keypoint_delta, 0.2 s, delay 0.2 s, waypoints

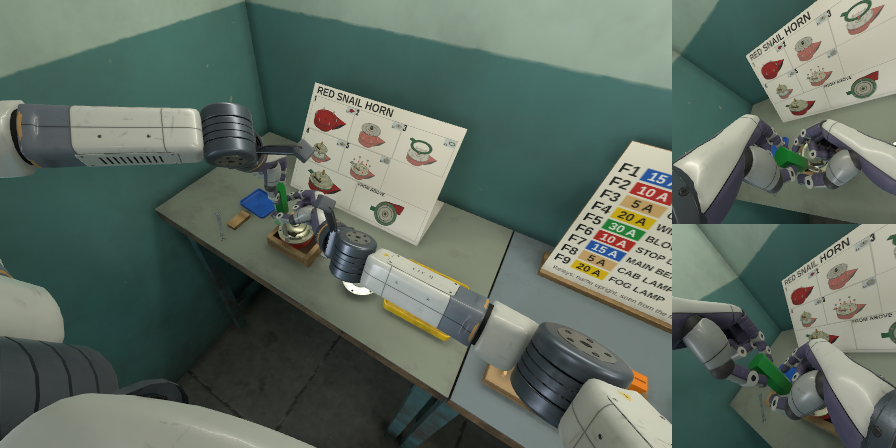R -113 481 483, -89 31 33, 35 0 94, 22, tips 15 21 124, 15 73 125, 6 43 74, -10 40 66, -21 39 60. L -118 439 484, 0 100 0, -15 0 -99, 11, tips 16 -28 124, 15 -64 126, 6 -45 63, -10 -43 56, -22 -42 51. Base. Head 24 48. Camera 646, 0 74 67, 100 0 0

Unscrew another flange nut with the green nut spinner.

R500500501499500495502501504t500500500i500500500m500500500r500500500l500500499 L501501501518500515482500483t502487496i501512496m500500500r500500500l500500500 B500500500 E499500
